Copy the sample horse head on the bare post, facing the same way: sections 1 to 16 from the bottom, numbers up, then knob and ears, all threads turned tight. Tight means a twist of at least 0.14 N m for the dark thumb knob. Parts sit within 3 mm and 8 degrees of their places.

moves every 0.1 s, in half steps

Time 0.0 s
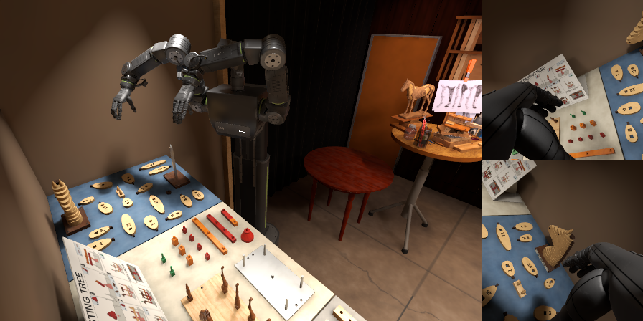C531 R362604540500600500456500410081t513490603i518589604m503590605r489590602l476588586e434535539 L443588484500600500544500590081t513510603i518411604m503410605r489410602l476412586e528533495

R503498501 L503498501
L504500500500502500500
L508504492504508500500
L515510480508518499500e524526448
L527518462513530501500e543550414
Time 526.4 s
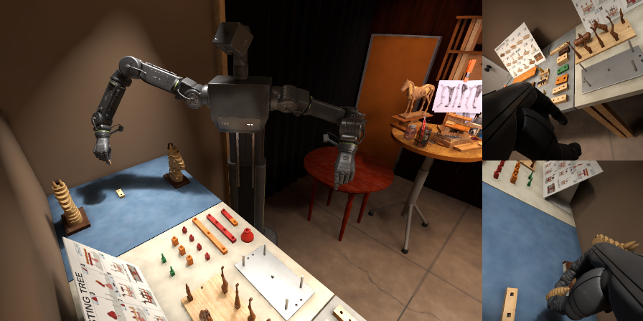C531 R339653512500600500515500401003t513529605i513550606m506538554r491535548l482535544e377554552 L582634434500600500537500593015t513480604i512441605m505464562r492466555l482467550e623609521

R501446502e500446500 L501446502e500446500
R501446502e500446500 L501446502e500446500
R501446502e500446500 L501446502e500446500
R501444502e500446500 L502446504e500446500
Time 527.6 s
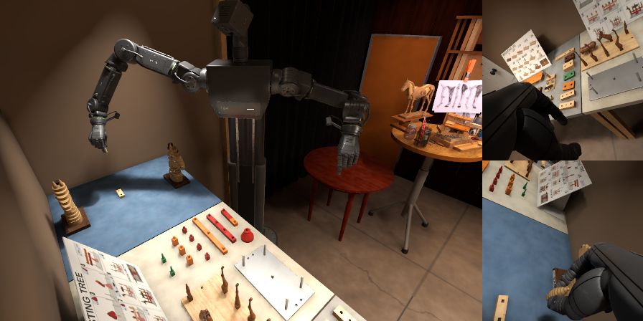C531 R339637512500600500515500401003t513529605i513550606m506538554r491535548l482535544e376537553 L582619434500600500537500593015t513480604i512441605m505464562r492466555l482467550e623591521

B497514500
L505498502 B494529500
B490543500
B488552500
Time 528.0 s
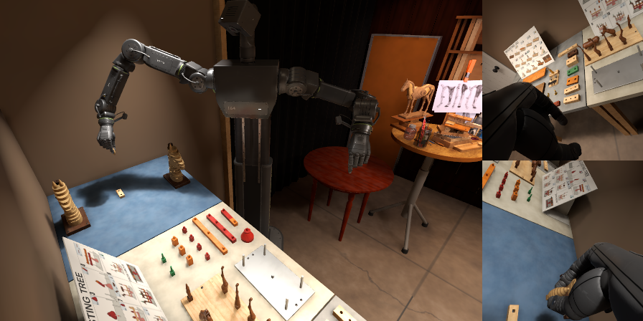C531 R351638513500600500515500401003t513529605i513550606m506538554r491535548l482535544e387536553 L595618435500600500537500593015t513480604i512441605m505464562r492466555l482467550e634591522

B488555500
B489552499
B490543499
B493529500
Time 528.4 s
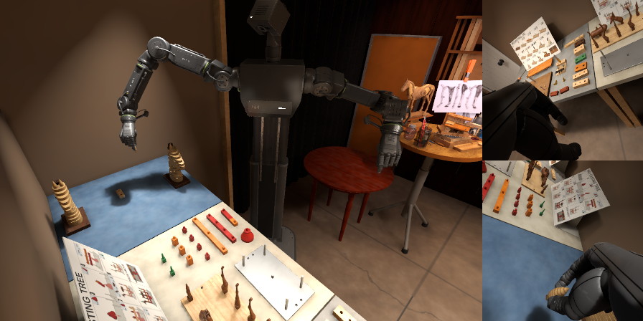C531 R374636514499600500515500401003t513529605i513550606m506538554r491535548l482535544e408537554 L618619436499600500537501593015t513480604i512441605m505464562r492466555l482467550e655591523

B497514500
hold
hold
hold
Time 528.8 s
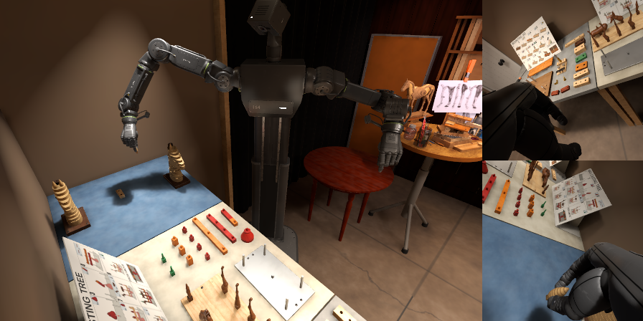C531 R373638514500600500515500401003t513529605i513550606m506538554r491535548l482535544e412537554 L617618436500600500537500593015t513480604i512441605m505464562r492466555l482467550e659591523

hold
hold
hold
hold
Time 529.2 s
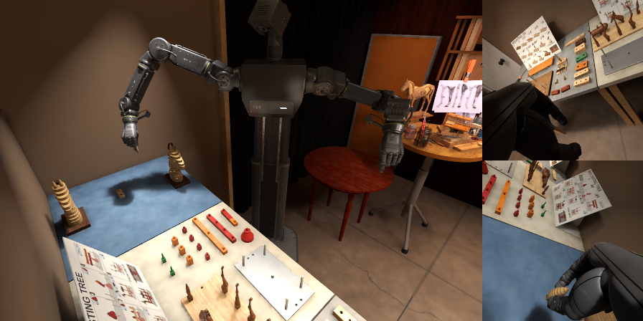C531 R375637514500600500515500401003t513529605i513550606m506538554r491535548l482535544e412537554 L618618436500600500537500593015t513480604i512441605m505464562r492466555l482467550e659591523

hold
hold
R501464502
R503430503
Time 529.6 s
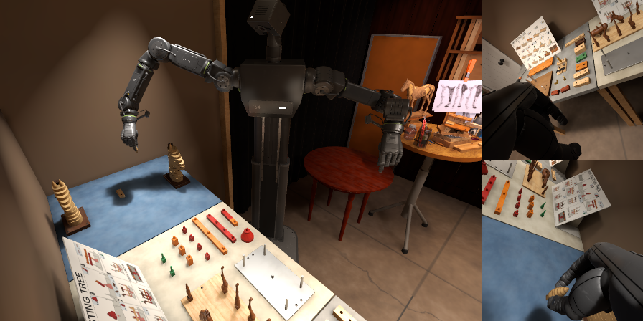C531 R374635514500600500515500401003t513529605i513550606m506538554r491535548l482535544e412536554 L617618436500600500537500593015t513480604i512441605m505464562r492466555l482467550e659591523

R514412507
R529422516
R568448536
R603474558
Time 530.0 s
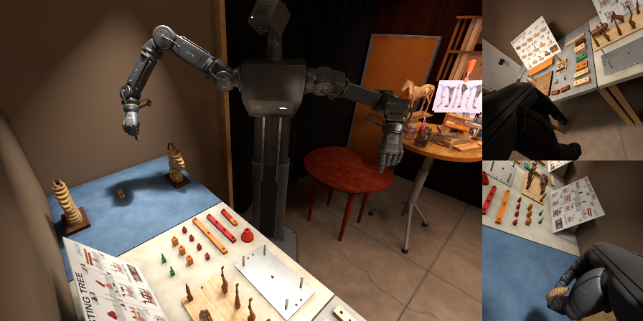C531 R380623517499600500515500401003t513529605i513550606m506538554r491535548l482535544e418525556 L618618435500600500537500593015t513480604i512441605m505464562r492466555l482467550e659591523

R637490576
R651502583
R643528578
R621556563
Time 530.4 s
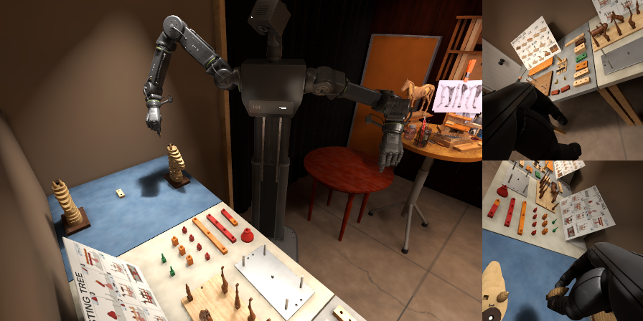C531 R403625530499600499514500401003t513529605i513550606m506538554r491535548l482535544e428517567 L618618436500600500537500593015t513480604i512441605m505464562r492466555l482467550e659591523

R587580545
R558588529
R531568517
hold
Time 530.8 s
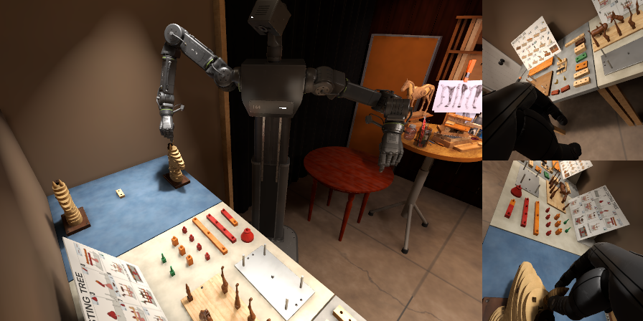C531 R412637535500600499514499401003t513529605i513550606m506538554r491535548l482535544e426525577 L618618436500600500537500593015t513480604i512441605m505464562r492466555l482467550e659591523

hold
hold
hold
hold
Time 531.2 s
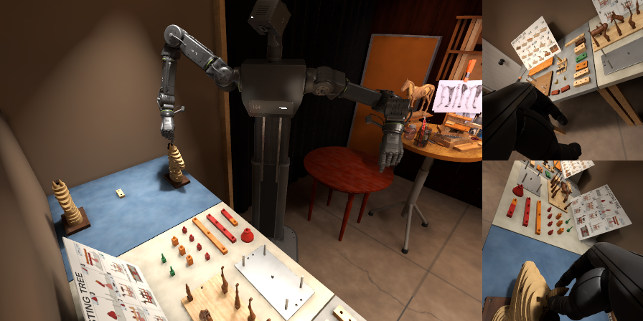C531 R413638535500600500515500401003t513529605i513550606m506538554r491535548l482535544e426526577 L618618436500600500537500593015t513480604i512441605m505464562r492466555l482467550e659591523

R505506502497492503500
R510512502497486508500
R510516502497486508500
R507516501
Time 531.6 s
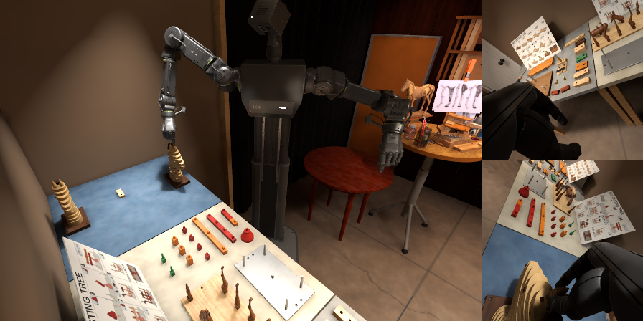C531 R414640535496600498521499402003t513529605i513550606m506538554r491535548l482535544e426528579 L618618436500600500537500593015t513480604i512441605m505464562r492466555l482467550e659591523

R503514501
hold
hold
hold
hold
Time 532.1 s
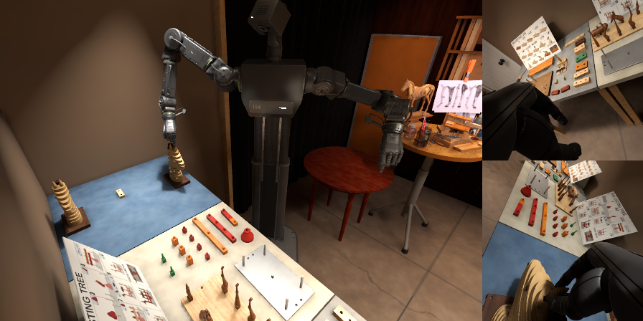C531 R414641535496600498521499402003t513529605i513550606m506538554r491535548l482535544e425529579 L618618436500600500537500593015t513480604i512441605m505464562r492466555l482467550e659591523

hold
R501500502498500501500
hold
R500502500
R500504500
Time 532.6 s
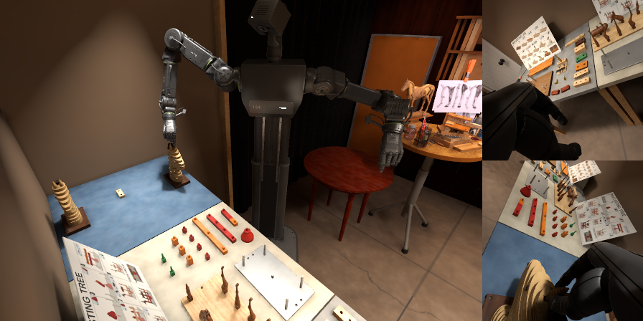C531 R414642535496600497521498402003t513529605i513550606m506538554r491535548l482535544e425530580 L618618436500600500537500593015t513480604i512441605m505464562r492466555l482467550e659591523

hold
R501504502
R501504502
R501504502
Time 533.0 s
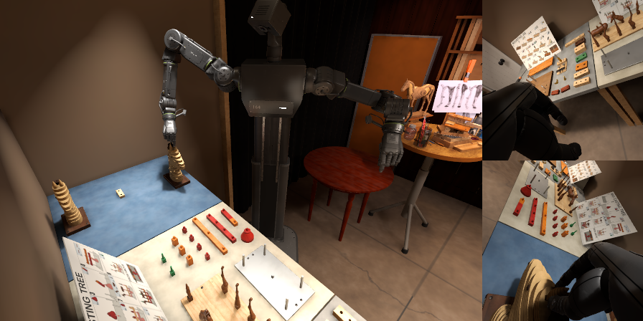C531 R414642535496600497521498402003t513529605i513550606m506538554r491535548l482535544e424531580 L618618436500600500537500593015t513480604i512441605m505464562r492466555l482467550e659591523

R500506500
hold
hold
hold
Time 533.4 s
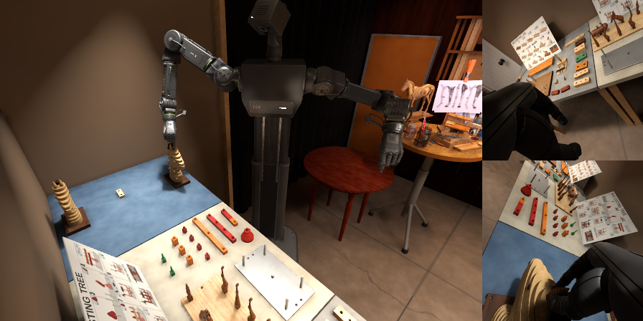C531 R414643535496600497521498402003t513529605i513550606m506538554r491535548l482535544e424531580 L618618436500600500537500593015t513480604i512441605m505464562r492466555l482467550e659591523

hold
hold
hold
R501502502
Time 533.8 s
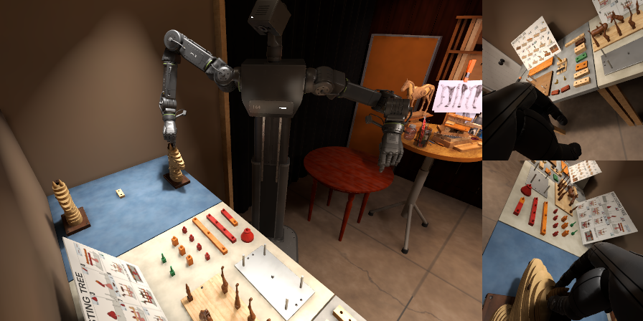C531 R414643535496600497521498402003t513529605i513550606m506538554r491535548l482535544e424531580 L618618436500600500537500593015t513480604i512441605m505464562r492466555l482467550e659591523

R501504502
R501506502
R500506500
R500506500
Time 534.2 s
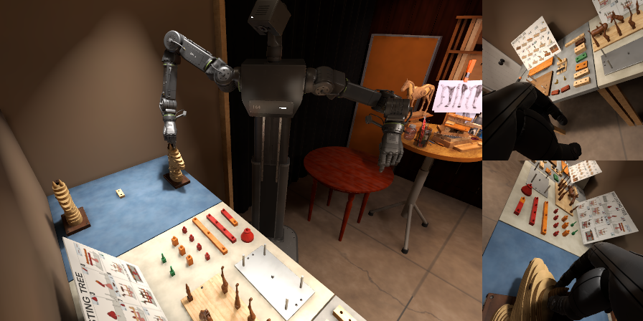C531 R414644535496600497521498402003t513529605i513550606m506538554r491535548l482535544e424532580 L618618436500600500537500593015t513480604i512441605m505464562r492466555l482467550e659591523

R500506500
R501506502
hold
R501504502
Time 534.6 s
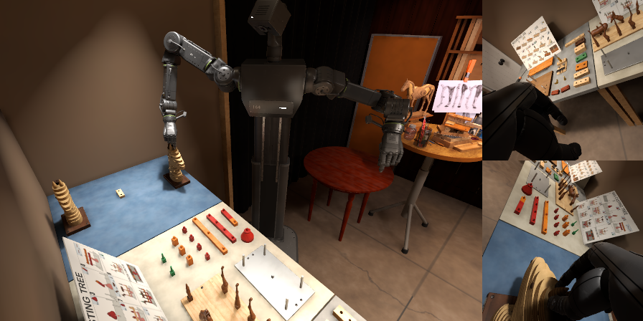C531 R414645535496600497521498402003t513529605i513550606m506538554r491535548l482535544e423533581 L618618436500600500537500593015t513480604i512441605m505464562r492466555l482467550e659591523

hold
hold
R500500500
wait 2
Rt500505499i501497499
Rt499500500i500500501
Rt500499500i500501500
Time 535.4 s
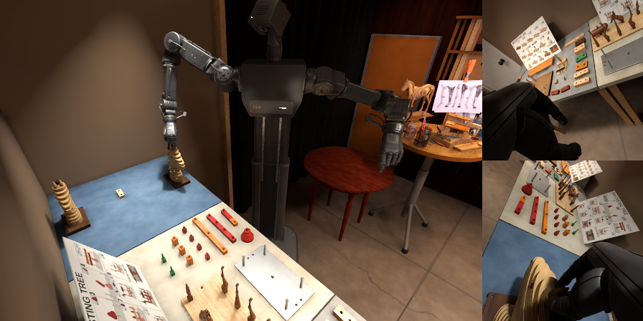C531 R414645535496600497521498402004t512528605i513552606m506538554r491535548l482535544e423533581 L618618436500600500537500593015t513480604i512441605m505464562r492466555l482467550e659591523

Rt500498500i499501500
Rt501498500i500502499
Rt500497500i499503500
Rt500495500i500505500m500500502r500499502l500500501
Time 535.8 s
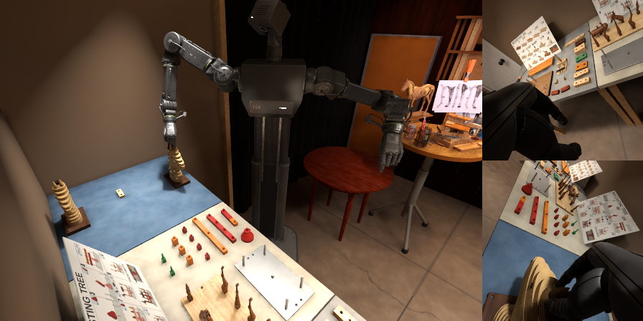C531 R414645535496600497521498402008t513525605i513554606m506538554r491535548l482535544e423533581 L618618436500600500537500593015t513480604i512441605m505464562r492466555l482467550e659591523

Ri500504500m500498504r501498503l500500503
Rm500498504r500499505l500498504
Rm500500502l500499503
Rm500500502r500501503
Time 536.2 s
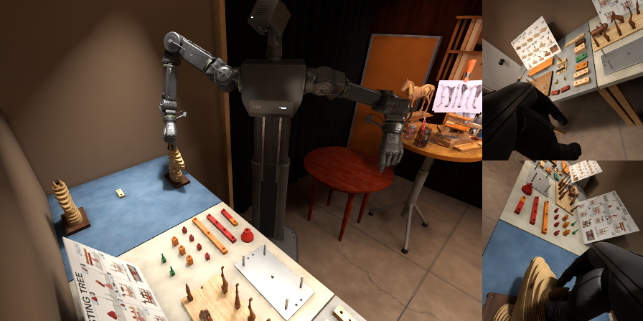C531 R414645535496600497521498402013t512522605i513557606m506537558r491534553l481534548e423533581 L618618436500600500537500593015t513480604i512441605m505464562r492466555l482467550e659591523

Rr500500502l500500501
Ri500499500m500500502
Rm500500502r500500501l501500501
Rr500500501
Rt500500499m500500502
Rl500500501
hold
Rl500499501
hold
R501494502t500498500i500503499
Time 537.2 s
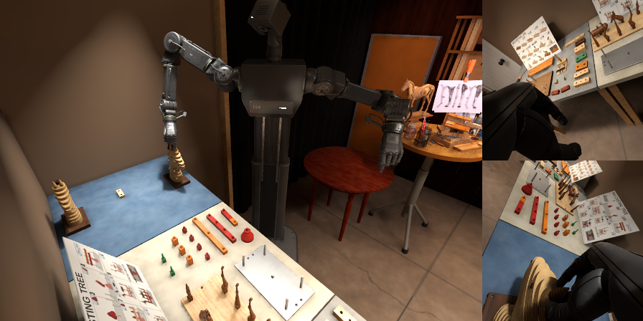C531 R414645535496600497521498402012t512522604i513556606m506536562r492534556l482533550e423533581 L618618436500600500537500593015t513480604i512441605m505464562r492466555l482467550e659591523

R500466500t500492500i500508499
R500434500t500487501i500514500
R500412504t500484500i500517500
R500406515t500488500i500512500
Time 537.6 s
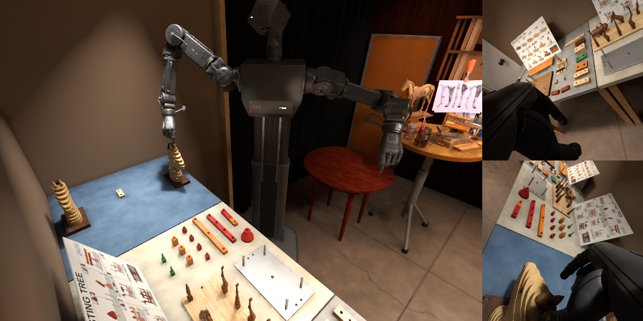C531 R413635535495600498521499402034t512508605i513572605m506536562r492534556l482533550e427526579 L618618436500600500537500593015t513480604i512441605m505464562r492466555l482467550e659591523

R492422551
R483438588
R476458606
R478468601
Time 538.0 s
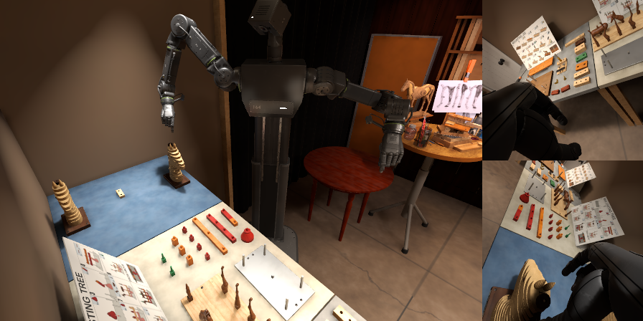C531 R411625548495600497521498402040t512503604i513576605m506536562r492534556l482533550e435516577 L618618436500600500537500593015t513480604i512441605m505464562r492466555l482467550e659591523

R485482572
R492490538
hold
hold
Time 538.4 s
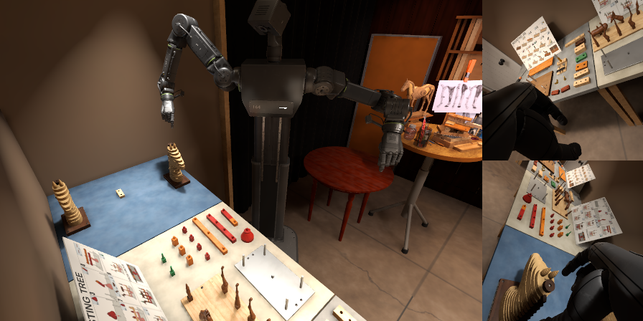C531 R410623555496600497521498402040t512503604i513576605m506536562r492534556l482533550e437515578 L618618436500600500537500593015t513480604i512441605m505464562r492466555l482467550e659591523

hold
hold
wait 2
R498502501
hold
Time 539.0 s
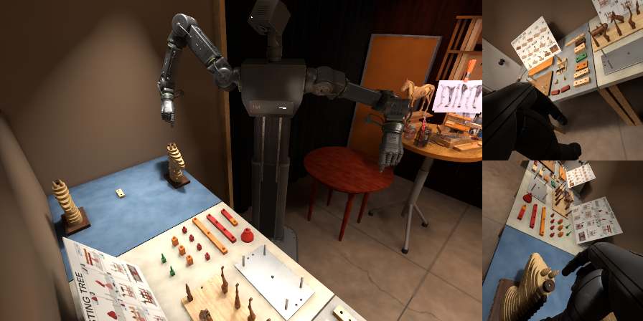C531 R410623555496600497521498402040t512503604i513576605m506536562r492534556l482533550e437515578 L618618436500600500537500593015t513480604i512441605m505464562r492466555l482467550e659591523

hold
hold
hold
hold
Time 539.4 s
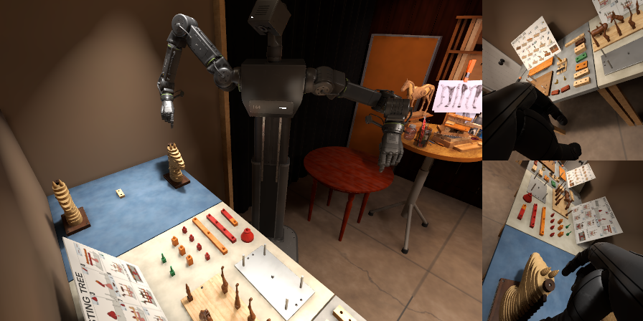C531 R409624554496600497521498402040t512503604i513576605m506536562r492534556l482533550e436515578 L618618436500600500537500593015t513480604i512441605m505464562r492466555l482467550e659591523

hold
hold
hold
hold
